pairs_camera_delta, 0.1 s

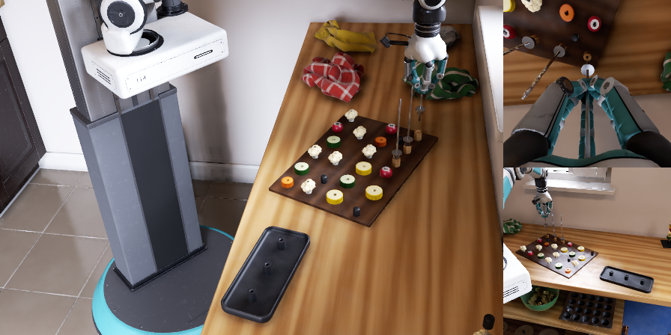R 434 -206 1584, 8 80 59, 95 -24 19, 1, tips 0 -7 146, 7 -2 147, 6 7 147, -5 7 147, -7 -2 147. Base. Camera 1797, -8 -80 -59

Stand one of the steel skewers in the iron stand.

position x=-21 y=-30 z=-34 rotation rx=+0.0 ry=-0.1 rz=+0.1 grip=-1 thumb thumb_x=+0 thumb_y=+10 thumb_z=-6 index index_x=-13 index_y=+4 index_z=-7 middle middle_x=-9 middle_y=-11 middle_z=-9 ring ring_x=+8 ring_y=-10 ring_z=-7 little little_x=+12 little_y=+5 little_z=-8 | base forward=+0 left=+0 turn_left=+0.0
